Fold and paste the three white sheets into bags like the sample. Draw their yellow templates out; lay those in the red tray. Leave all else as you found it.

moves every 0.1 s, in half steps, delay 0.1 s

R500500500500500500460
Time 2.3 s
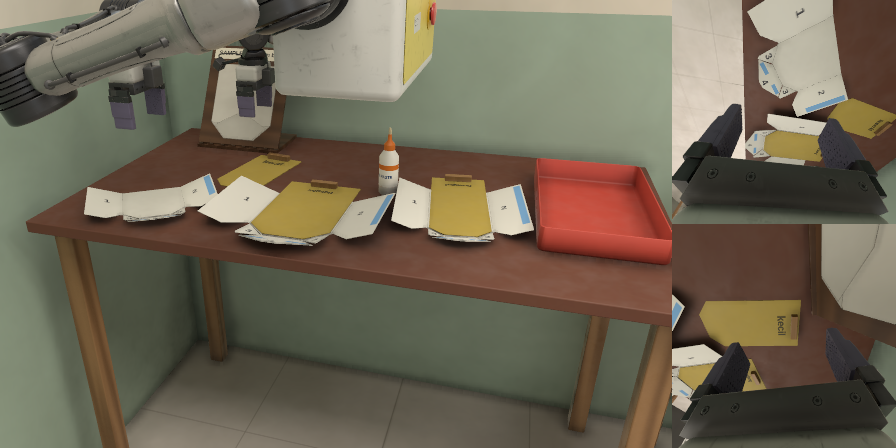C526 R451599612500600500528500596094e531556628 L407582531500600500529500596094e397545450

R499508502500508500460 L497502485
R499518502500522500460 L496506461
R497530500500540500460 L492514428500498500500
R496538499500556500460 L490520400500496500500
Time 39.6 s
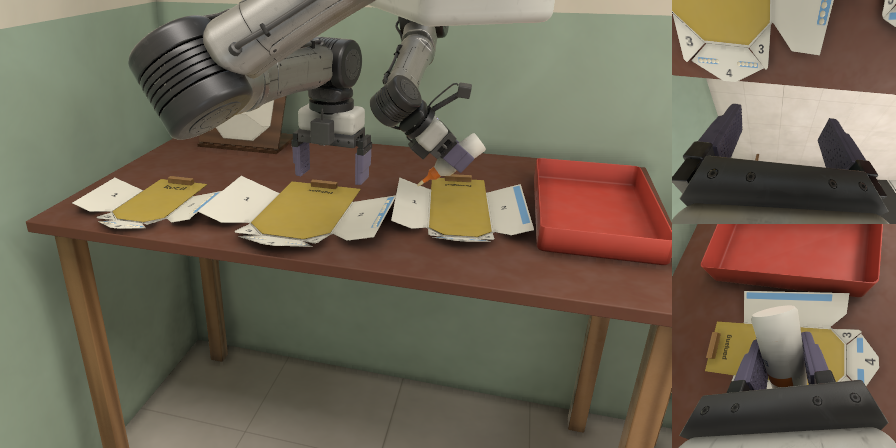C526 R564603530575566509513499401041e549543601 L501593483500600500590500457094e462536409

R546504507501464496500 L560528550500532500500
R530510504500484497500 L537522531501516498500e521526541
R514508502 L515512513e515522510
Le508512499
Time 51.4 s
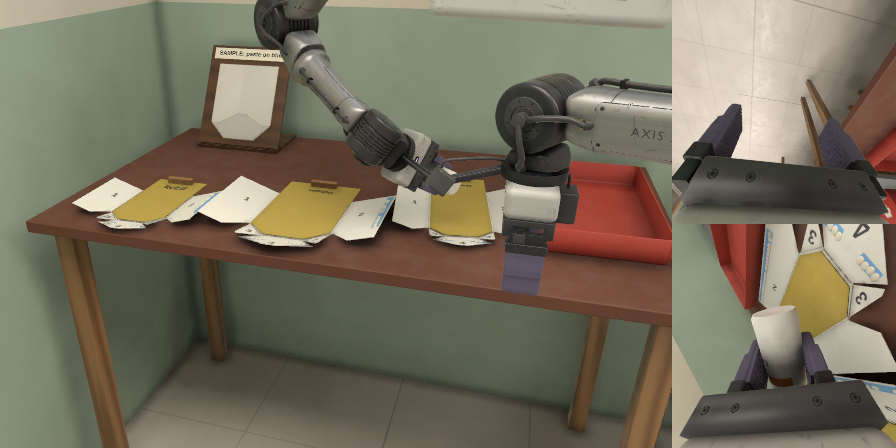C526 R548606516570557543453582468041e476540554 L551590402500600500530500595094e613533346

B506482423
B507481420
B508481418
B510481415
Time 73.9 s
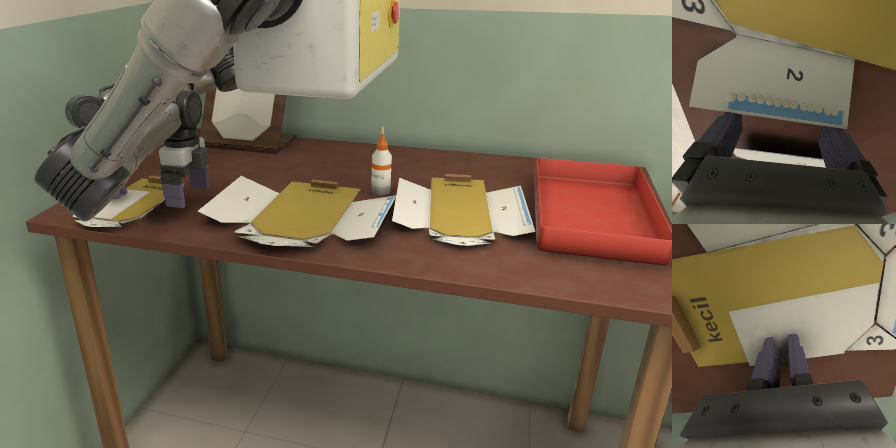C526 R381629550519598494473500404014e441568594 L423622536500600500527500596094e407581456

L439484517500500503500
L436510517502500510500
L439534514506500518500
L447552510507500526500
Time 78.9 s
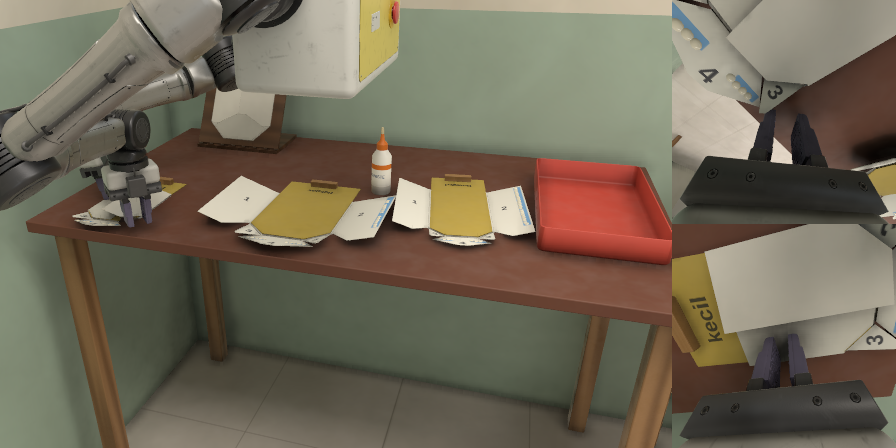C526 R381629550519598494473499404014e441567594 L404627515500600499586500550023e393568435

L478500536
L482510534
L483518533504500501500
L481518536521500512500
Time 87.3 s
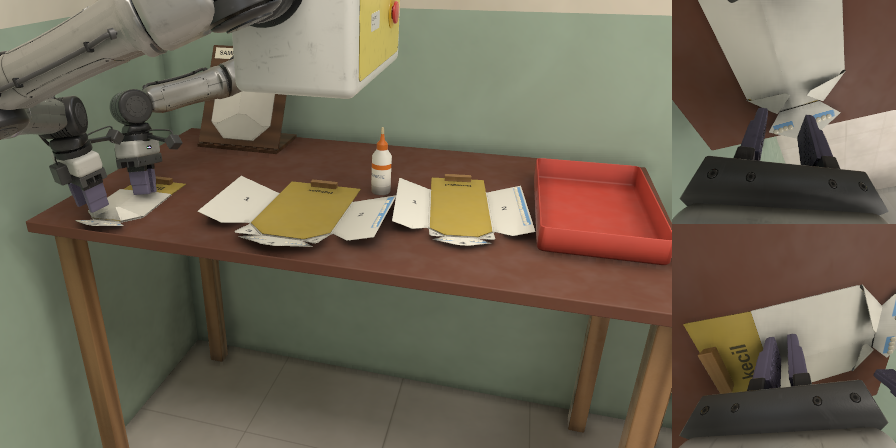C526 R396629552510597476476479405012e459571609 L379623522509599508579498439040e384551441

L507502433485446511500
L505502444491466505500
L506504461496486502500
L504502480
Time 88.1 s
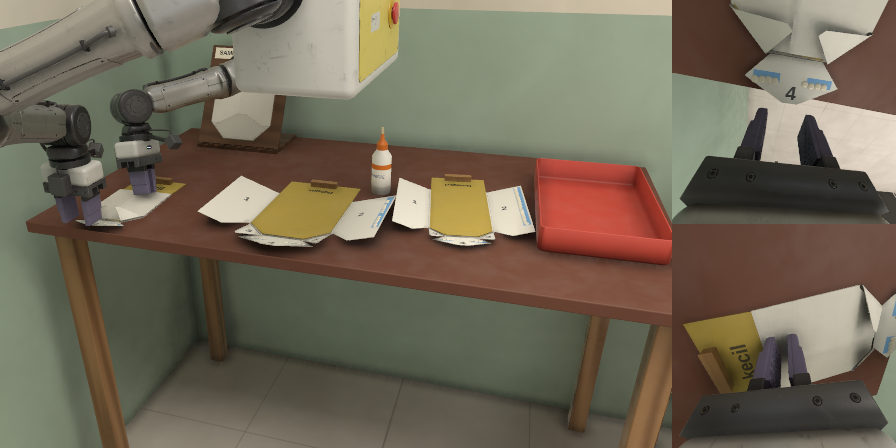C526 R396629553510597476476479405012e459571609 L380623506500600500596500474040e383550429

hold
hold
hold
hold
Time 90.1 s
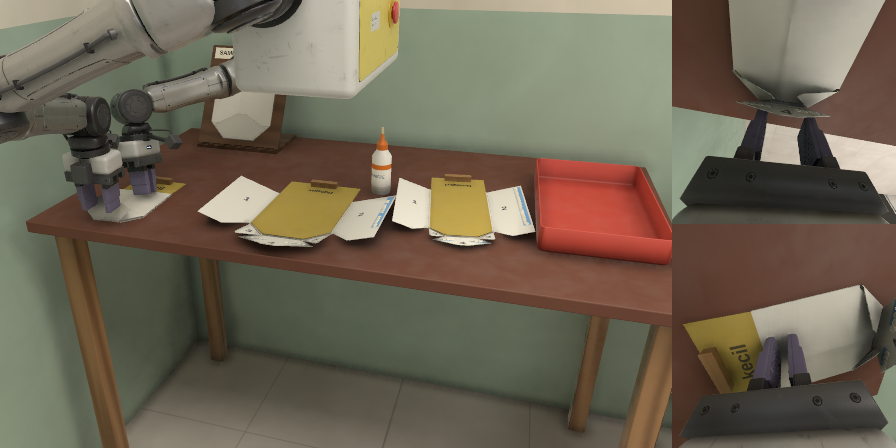C526 R396629553510597476476479405012e459571609 L385623521500600500597500477040e384552443

L510546529
L509540518
L505518507
hold
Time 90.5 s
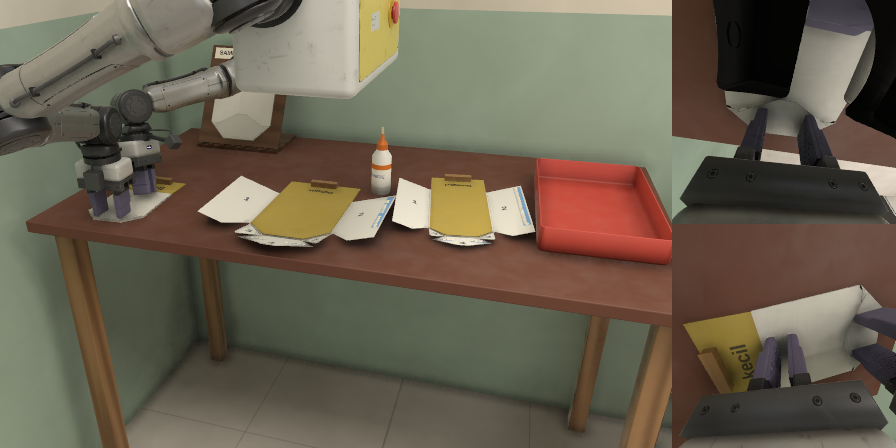C526 R396629553510597476476479405013e459571609 L387629527500600500597500477039e387556450

L503510500
hold
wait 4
R503494503509500502540 L503508503511500496500
R502480507518500507540 L503506503524500494474
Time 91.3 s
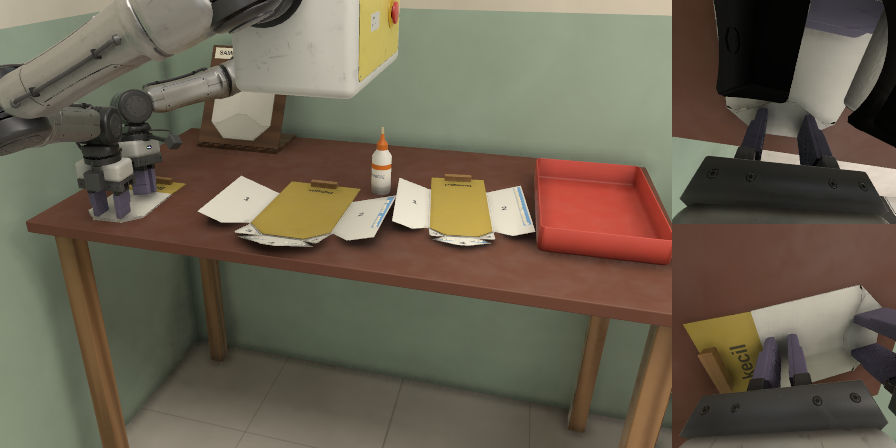C526 R396629553510597477475480405013e459571609 L387629527500600500597500477039e387556450

R496474515529500512540 L503506500529500493500
R491480524537500515540 L503506500526500493500
R488488527525500511540 L503508500517500496500
R491494524510500503540
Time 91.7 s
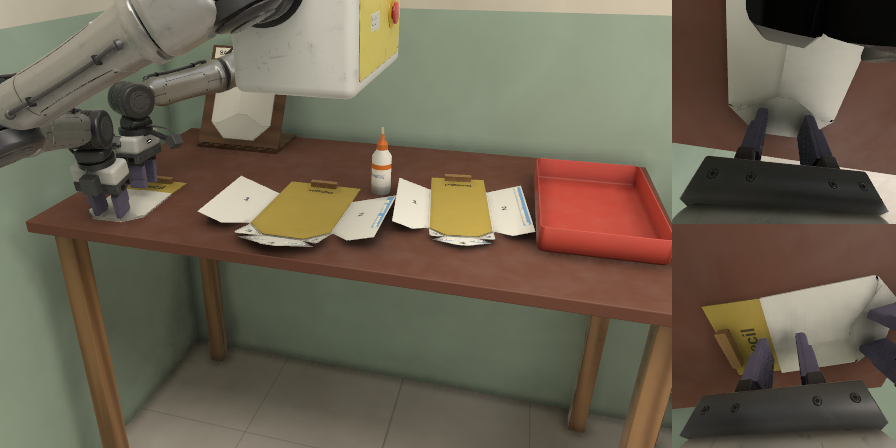C526 R395624556501600498477498403034e457568610 L387629528504598518597500477039e387559442

R495496519502500501532
R499498507500500500500 L504512498501500498500
hold
L504506495
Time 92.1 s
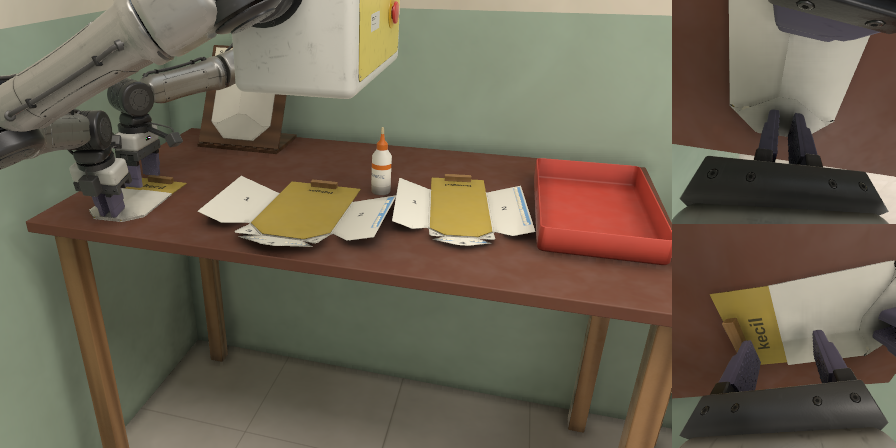C526 R394624559500600500476500403070e456566611 L387628528505598520597500477015e388559441

L504482493498500499500
R501502496 L500456484493500499500e482468490
R494506476 L489440460485500503500e475452480
R486510457 L480444434476500506500e477450468
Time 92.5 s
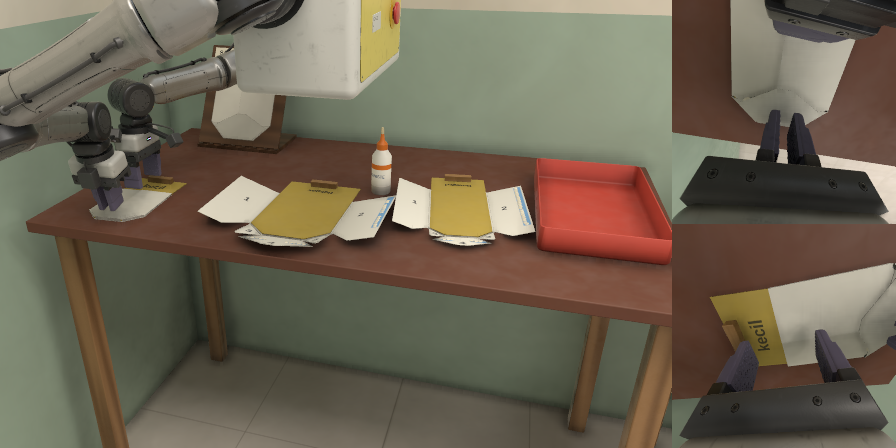C526 R394624558500600500476500403071e456567611 L387623526505599516597499477013e386556440

R486520444 L478460417476500506500e482456456
R491530445 L481474417479500503500
R494528466 L487484434487500503500
R496520489500500500460 L489490460
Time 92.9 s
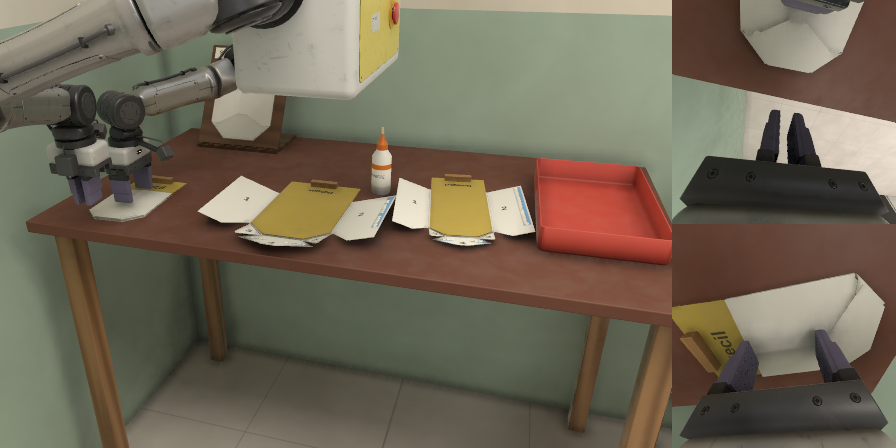C526 R392629547500600500477500403071e451570604 L383615509501600501597499477013e382547431

R499514502500500500460 L496496483
R502510501500500500460 L498498496
hold
R503510500500500500460
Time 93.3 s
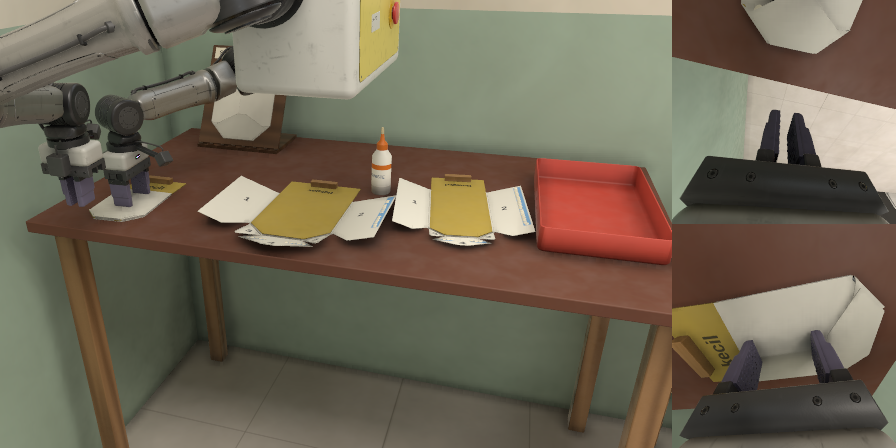C526 R391630547500600500477500403057e451571602 L382614506500600500597500477013e382545427

R503510500500500500460
hold
hold
hold
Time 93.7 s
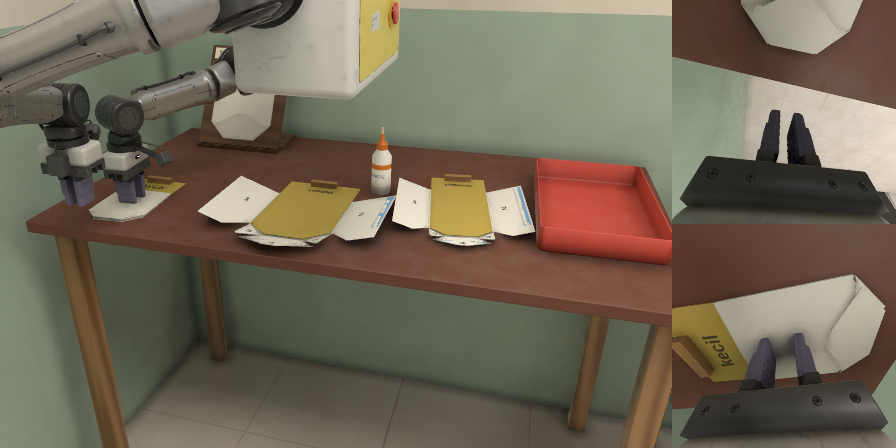C526 R391630547499600500477500403025e451571602 L382614506500600500597500477013e382545427

hold
hold
hold
R503494500 L520498507499484502540
R501476498498500499540 L541494513499466504540
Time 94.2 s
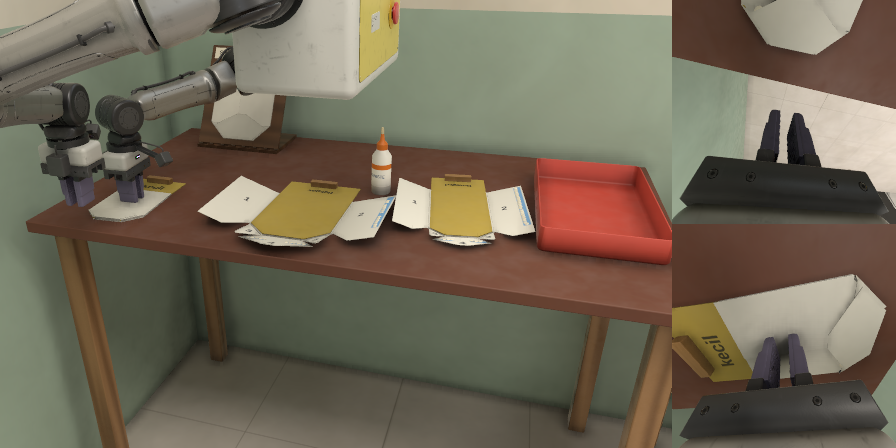C526 R391630547499600500477500403014e451571602 L382614506500600500597500477013e382545427

R490452494498498499540 L559490520501442506540
R472438487500498500540 L565486525504424508540
R454444477500494500540 L566486527504418508540
R446462474500492500540 L566488524504424508540
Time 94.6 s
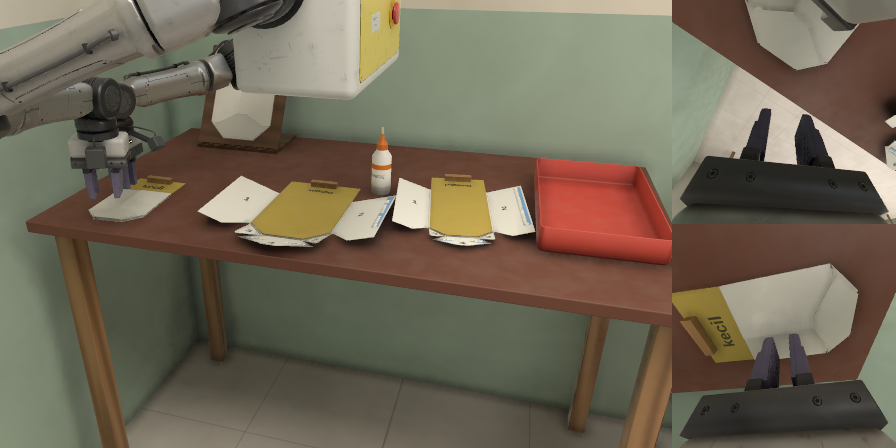C526 R387620545500600500478500402020e448568602 L394611511495600500597505522037e383550430

R458480478500492500540 L556494520503448505540
R475492487500496500540 L541498516502474504540e508514525
R488500495500500500540 L524502509502492501535
R494500498500500500540 L507500504500498500500
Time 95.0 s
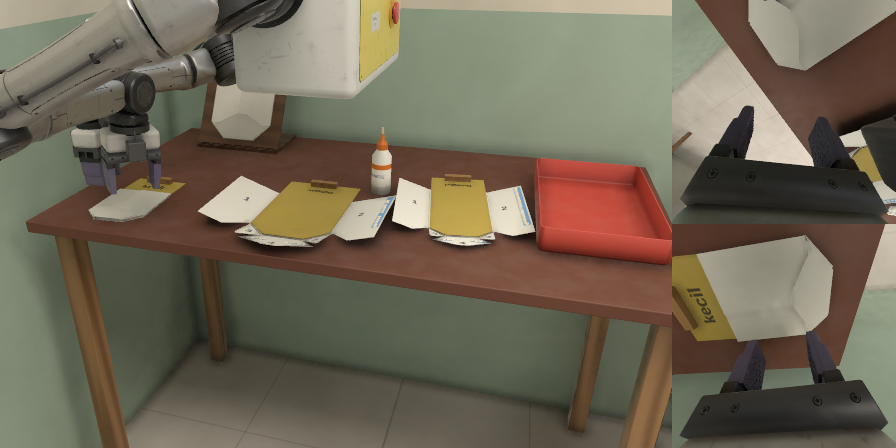C526 R380616541500600500482500402055e440565596 L405610515491600500585508552073e386556436

R498502499500500500534
R500500500
hold
hold
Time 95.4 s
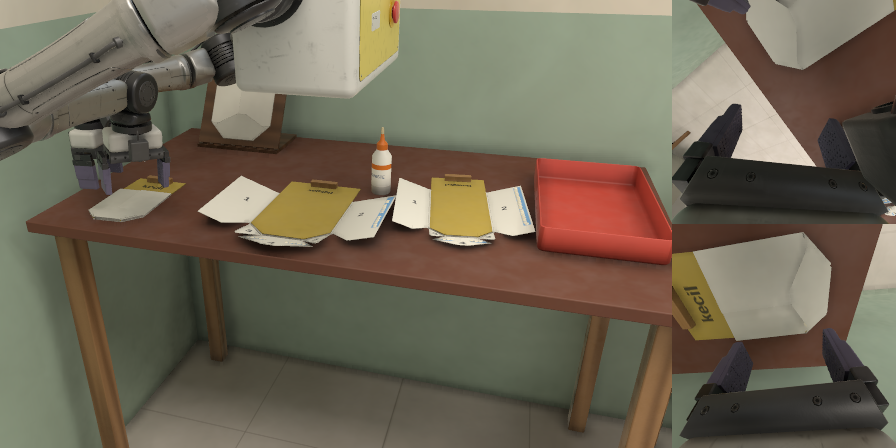C526 R379616541500600500482500402091e440565596 L405610515491600500585508552094e386556437

hold
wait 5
B496500498
B487500493
L503502500 B475500484
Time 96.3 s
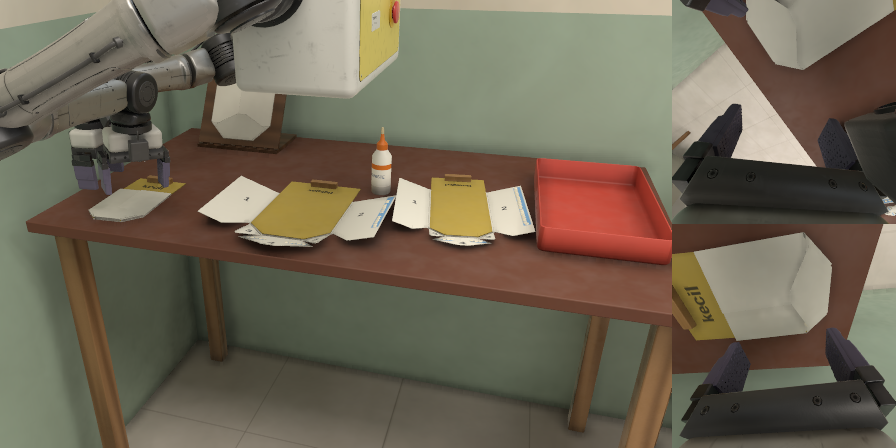C526 R379616541500600500482500402094e441565596 L405610515491600500585508552094e386556437

B462500476
B450499469
B441497464
B437496460
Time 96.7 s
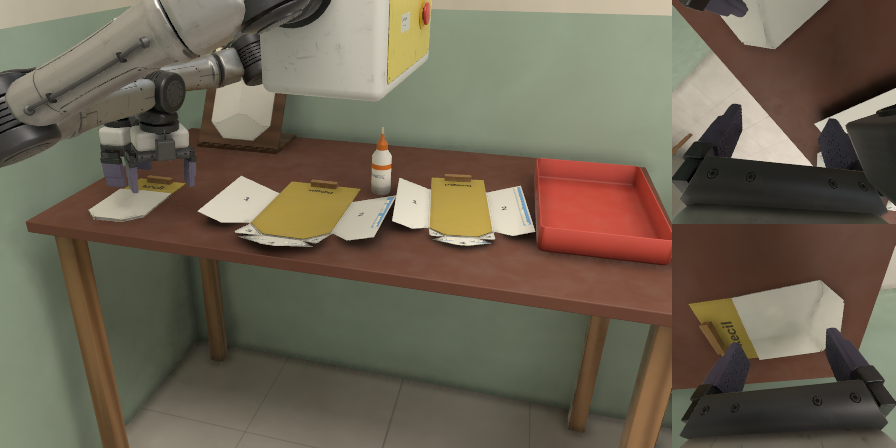C526 R393616544500600500477500403094e461565595 L417610516491600500588508548094e397556440

B435494459
B437492461
B442491464
B451491468
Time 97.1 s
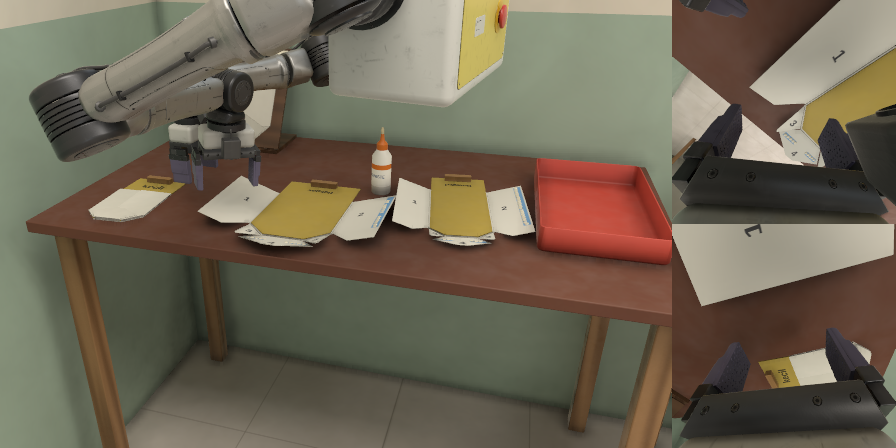C526 R431616549500600499464499407094e500565592 L451610519492600501593507536094e418556445

B461492474
L493498502 B473493482
B486496491
hold
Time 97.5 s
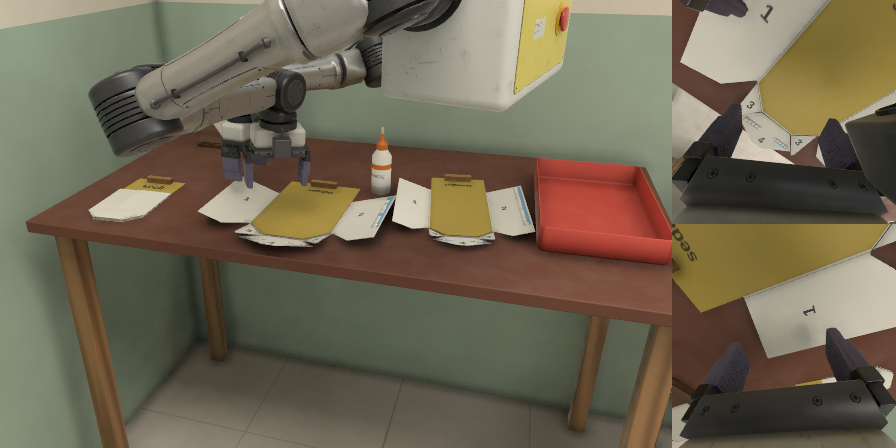C526 R454616552500600499457499410094e526565590 L472610520492600502596507529094e433556450

hold
hold
hold
hold
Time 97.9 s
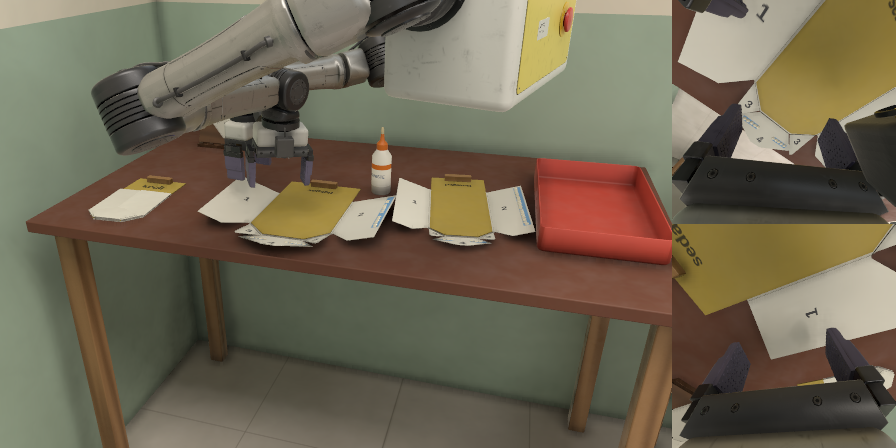C526 R454616552500600499457499410094e528565589 L472610520491600502596508528094e434556450

hold
hold
hold
hold
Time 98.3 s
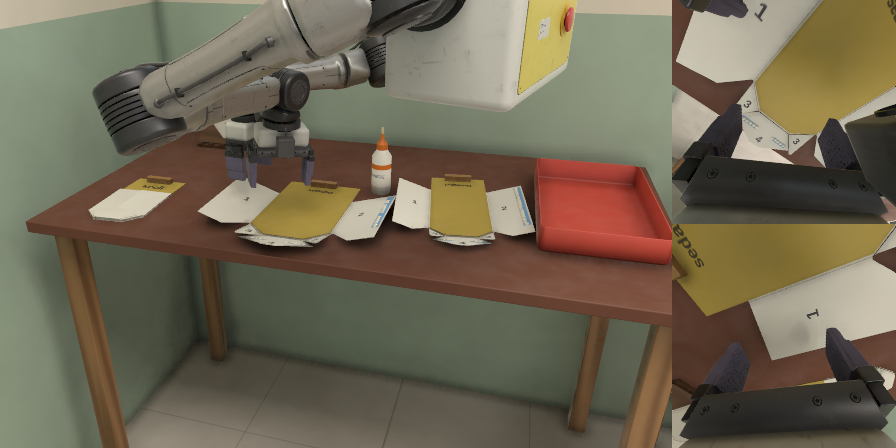C526 R455616552500600500457500410094e528565589 L473610520492600502596508528094e434556450

hold
R484500497500498500500 L502512507502484501500
R465500492500494500500 L506526515505464504500
R448500485500488500500 L517532520509442505500
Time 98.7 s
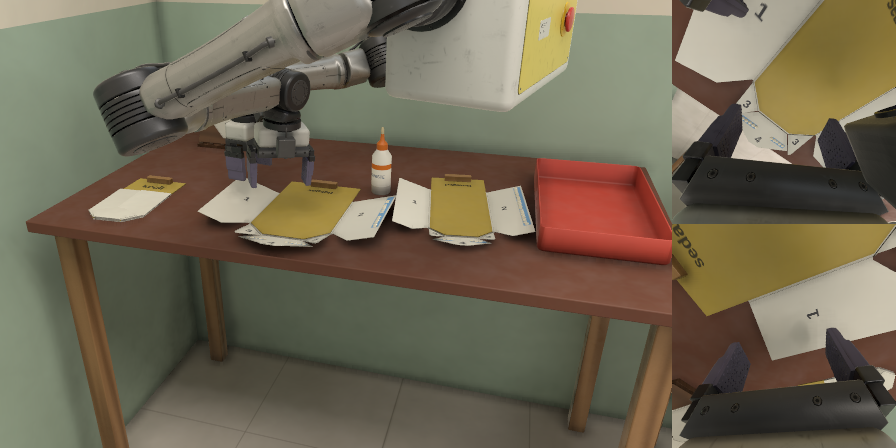C526 R454616552500600500457500410094e527565589 L473611521491600502594508532094e435557450

R434502482500482500500 L532530521512426507500
R430506481500482500500 L548524517515418507500
R438512484500484500500 L560516516516418506500e553558524
R458516488 L577510514515426504500
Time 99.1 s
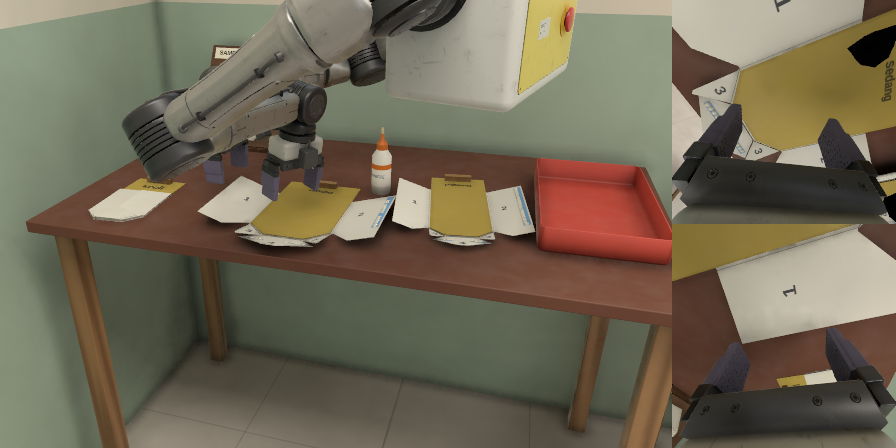C526 R441617549501600499467500406094e516562580 L479617525485599504567507574094e443568454

R477516494 L585506516513440503500
R491512498 L571510512509464502500
L543514507503484503500
L517510501
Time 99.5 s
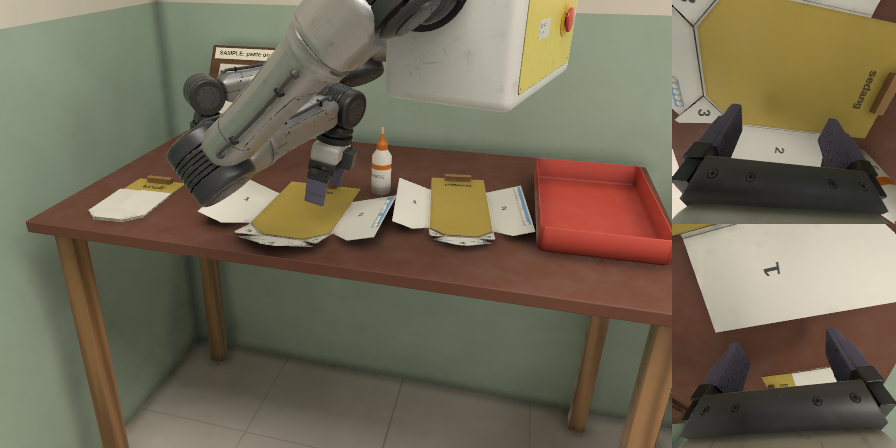C526 R435620547501600499471500404094e511561574 L494619528481598505532501595094e455579460

L504504501
hold
R500500500500498500500
hold
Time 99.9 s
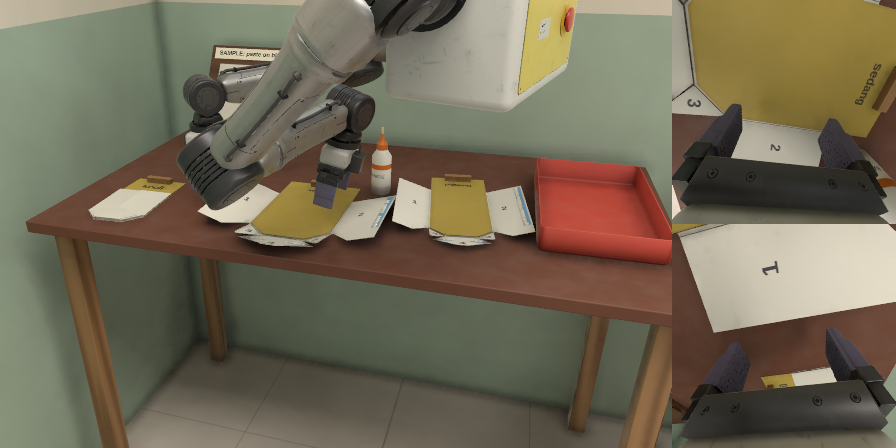C526 R435620547500600499471500404094e511561574 L497620528480598505528501596094e457580461

hold
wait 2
R499500502
hold
R497498500
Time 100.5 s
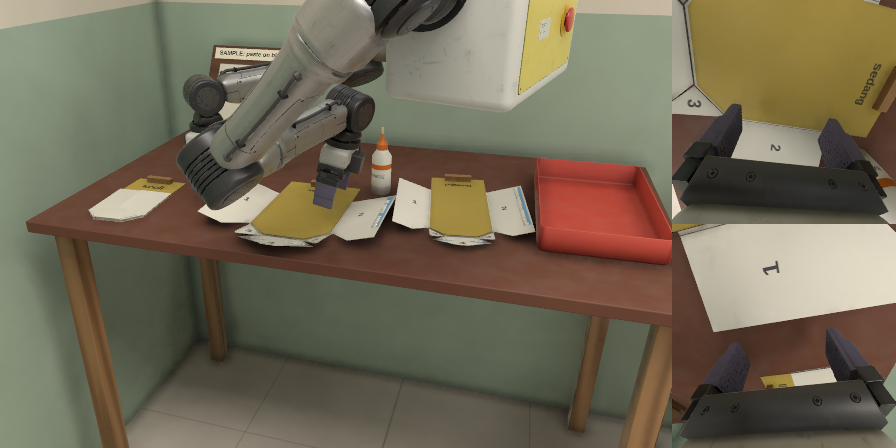C526 R435620547500600499472500404094e511561574 L497620528480598505528501596094e457580461

hold
R500500500
hold
R501512498 L501514498
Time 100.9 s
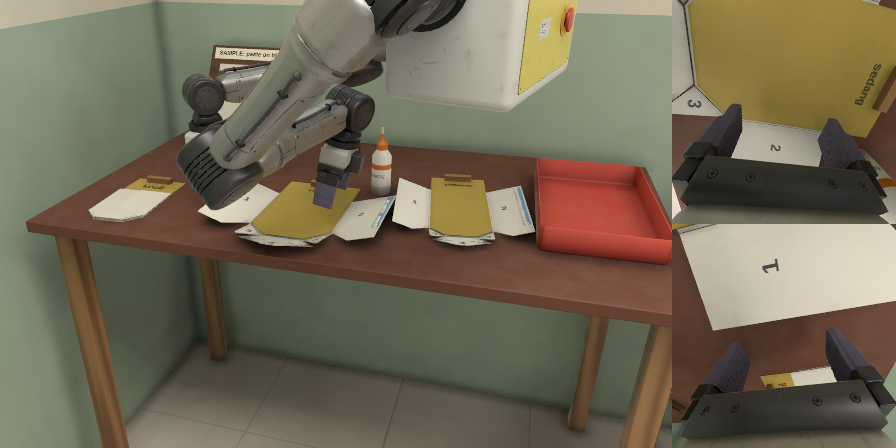C526 R434620547500600499472499404094e510561574 L497620528480598505528501596094e457580461

R503534497502502501500 L501540498503502500500
R504550495 L501554496e506510487
R503552497 L501546496
R504536498 L500528500
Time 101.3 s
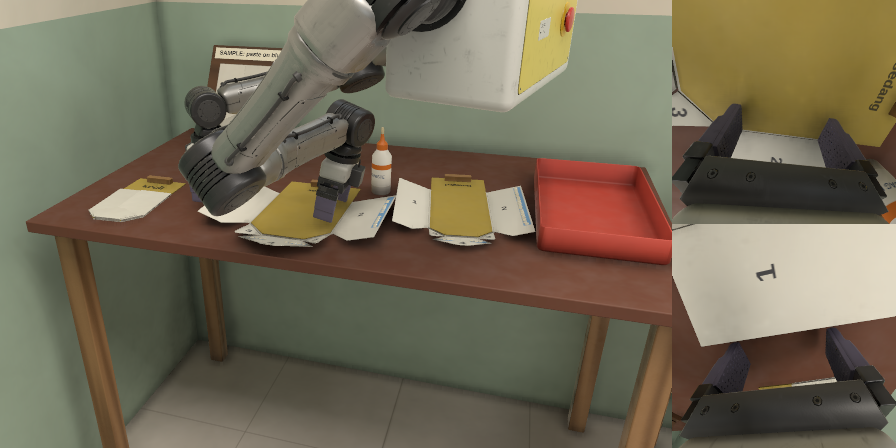C526 R435626547500600500471500404094e511564572 L497627528480598506529500596094e458582459

R513518497
R524482494
R531438494
R540416489
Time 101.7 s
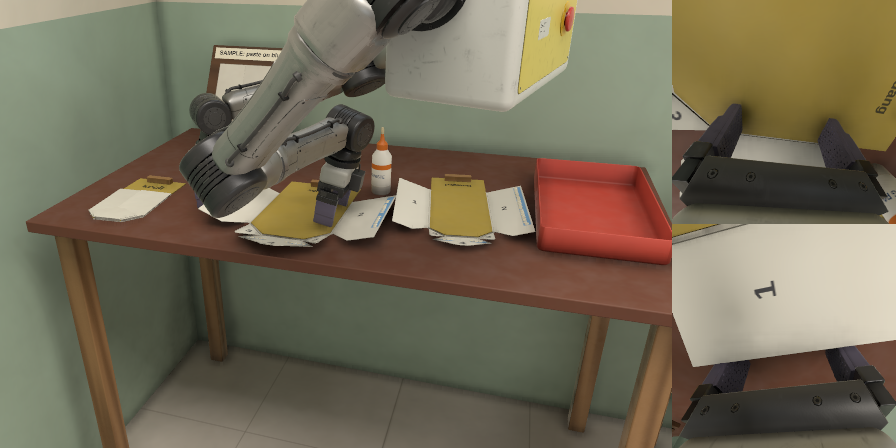C526 R438627545500600500471500404094e513566572 L497630528481598506529500596094e459582458

R553424487
R566446480
R579464477
R583498475498500493500
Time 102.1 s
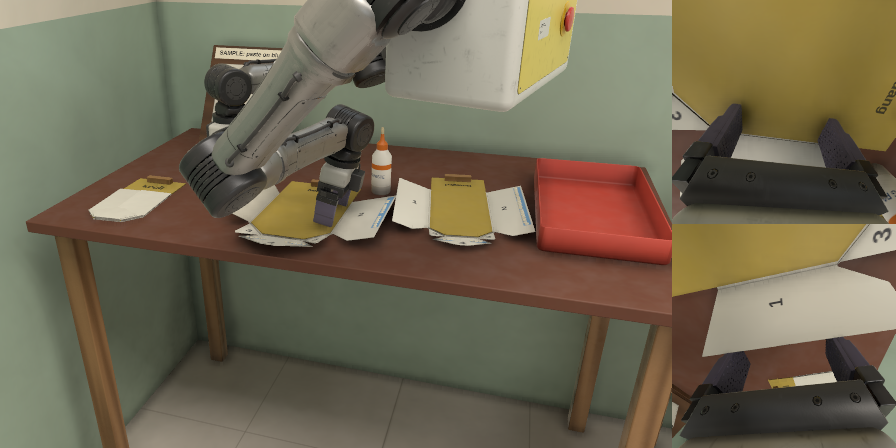C526 R449613542499600500471500404094e519563582 L497630528481598506529500596094e459582458

R579544477494500485500
R566574480494500476500
R568602481491500467500
R543568483492500475500
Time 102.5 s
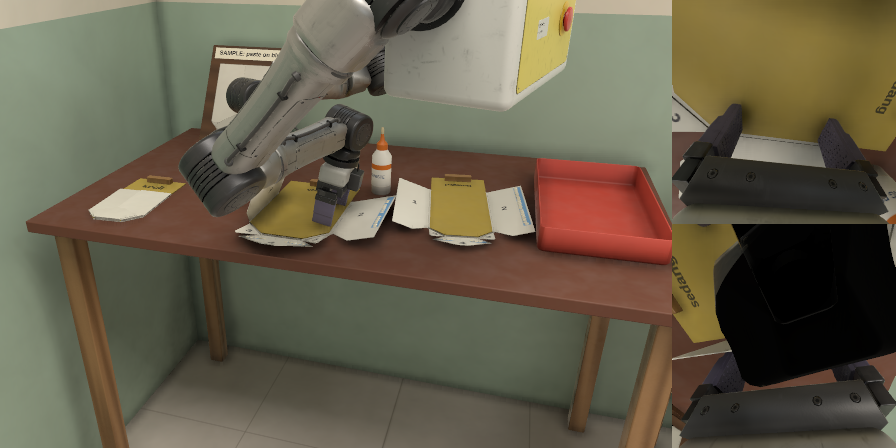C526 R464622538511599497471500404094e527568585 L497630528480598506529500596094e459582458

R518546494
R504528498500500497500 L505494497500500497500
R503514500 L505464497499500494500
R493512502 L519442493498498490500
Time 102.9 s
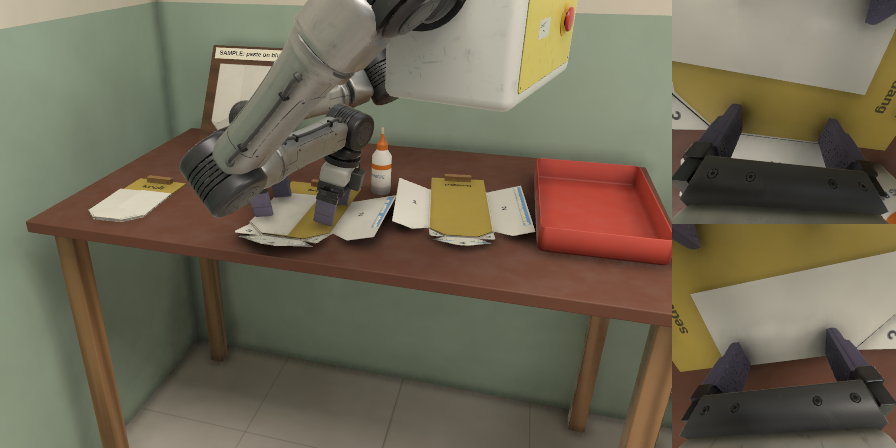C526 R468629537519598494471500404093e528572582 L498628528482598506529500596094e459582458

R478512508 L550442484494498482500e507502511
R461512512 L579462474492500478500e524516509
R450512516 L588482472492502478500e535526505
R453512516500502500460 L577500476494500482500e536526501
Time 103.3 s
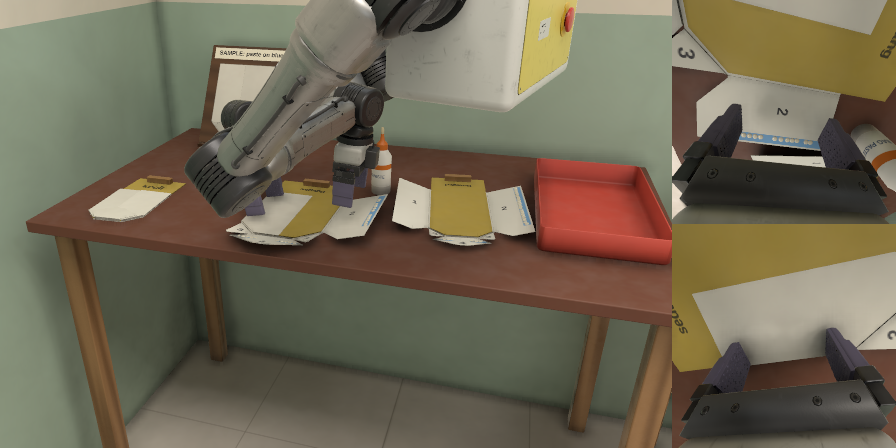C526 R462629538519598494471500404093e525571580 L509618524494600502529500596094e460583460

R457512514500502500460 L552510484
R467512512501500498460 L526510491
hold
R497512503500500500460
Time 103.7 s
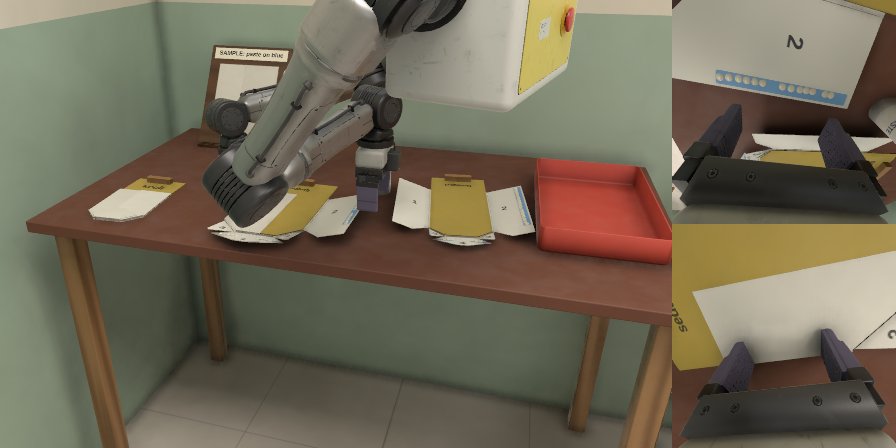C526 R454629540519598494471500404078e519569576 L519620521500600500529500596094e466587460

R505512504501502498460
R506512502501500498460
R507512501501500498460
R506512502501500498466
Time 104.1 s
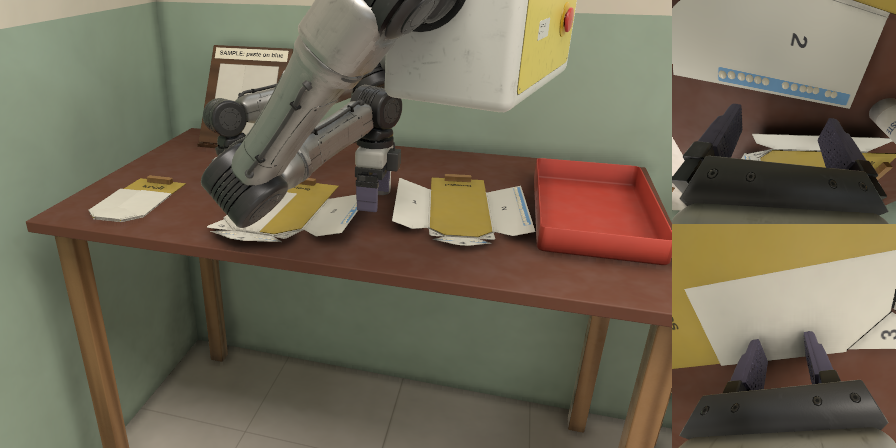C526 R453629540519598494471499404047e518569576 L518620521500600500529500596094e466587460

L503502500
hold
hold
hold
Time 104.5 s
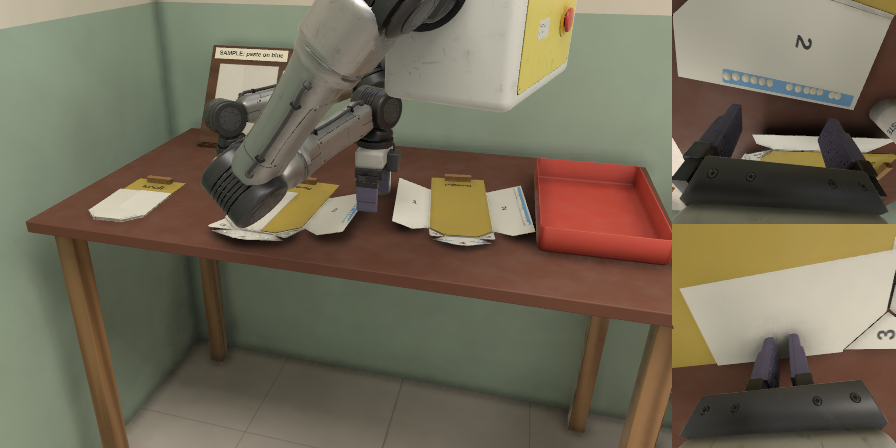C526 R453630541519598494471500404015e518569576 L518620521500600500529500596094e466587460

hold
L504522501500504500500
L506544502498506499500
L504552501
L503546500
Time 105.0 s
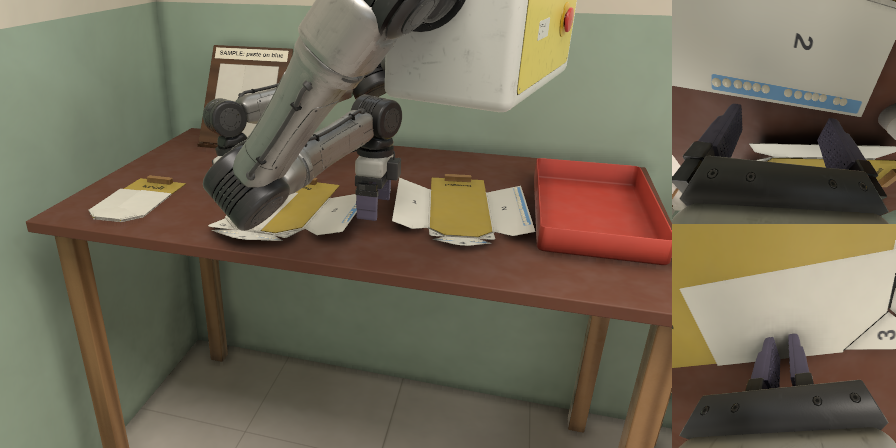C526 R453630541519598494471500404015e518569576 L519626522500600500531500595094e467588459

R507510501 L494528501
L485504506
L474458509e475480508
L467422512e466470516
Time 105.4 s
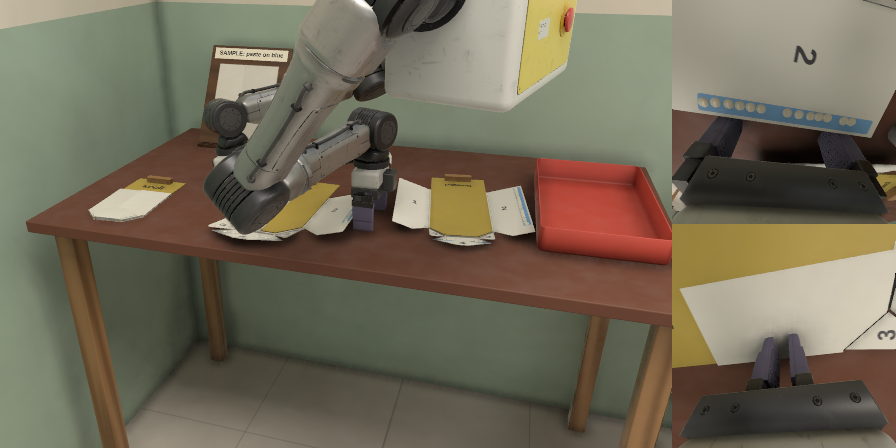C526 R453630541518598494471500404015e518569576 L517629522500600499531500595094e467589458

L452418517e460464516
L444434521e450454516
L431456523e440444513
L420478527502500501500e446450502
